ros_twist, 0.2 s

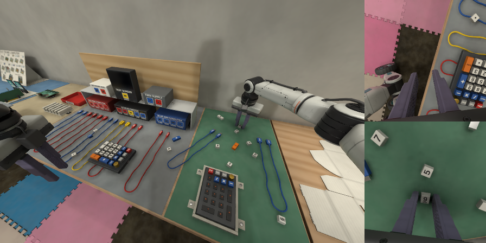R 633 -422 15, 11 -14 -98, 78 63 0, 28. L 398 336 126, 0 0 -100, 100 -9 0, 29. Base. Head -8 39. Camera 155 -12 475, 77 -11 -63, -14 -99 0

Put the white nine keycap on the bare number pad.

right_twist: {linear: {x: 0.001, y: 0.000, z: 0.002}, angular: {x: 0.00, y: 0.00, z: 0.00}}
right_gripper: {position: 0.000}
left_twist: {linear: {x: 0.000, y: 0.000, z: 0.000}, angular: {x: 0.00, y: 0.00, z: 0.00}}
left_gripper: {position: 0.029}
cmd_vel: {linear: {x: 0.000, y: 0.000}, angular: {z: 0.00}}
head: {pan: 0.00, tilt: 0.00}
